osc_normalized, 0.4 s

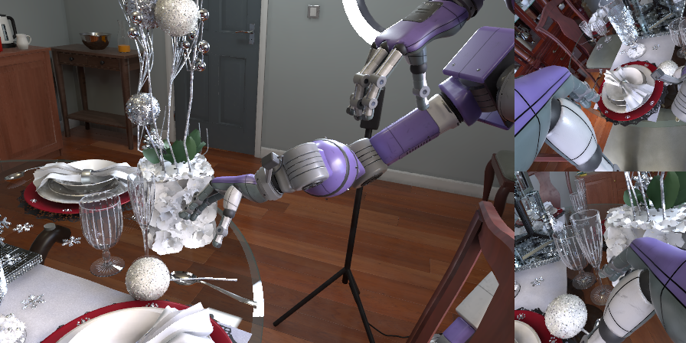R 703 -228 140, 68 14 -72, 27 -96 6, 95, tips 15 -10 124, 21 99 126, 4 103 125, -12 104 122. L 492 -18 407, 0 0 -100, -100 0 0, 96, tips 15 12 123, 21 -106 124, 4 -106 125, -13 -107 122. Camera 893 417 541, -39 -83 -40, -91 40 4

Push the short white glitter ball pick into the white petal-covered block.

[0.218, -0.035, -0.078, 0.000, 0.000, 0.000, -1.00, 0.000, 0.000, 0.000, 0.000, 0.000, 0.000, 0.000, 0.000, 0.000, 0.000, 0.000, 0.000, 0.000, 0.000, 0.000, 0.000, 0.000, 0.000, -1.00, 0.000, 0.000, 0.000, 0.000, 0.000, 0.000, 0.000, 0.000, 0.000, 0.000, 0.000, 0.000]
